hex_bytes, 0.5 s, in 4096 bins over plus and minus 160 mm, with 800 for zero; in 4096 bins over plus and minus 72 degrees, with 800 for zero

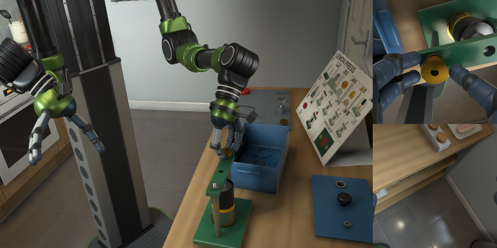R -287 374 621, 29 71 -64, -68 -32 -66, 126, tips 0 -75 146, 12 74 147, -12 74 147. L 61 502 775, 0 100 1, -63 1 -78, 30, tips 0 24 145, 12 -24 147, -12 -23 146. Base. Camera 707, -4 47 88, 100 9 0

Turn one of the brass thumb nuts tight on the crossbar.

7FE80580380080080000080080080080080080080080080080280B7FC8057FA68BD878007AF7EE8008497EF80084A7EE800800800
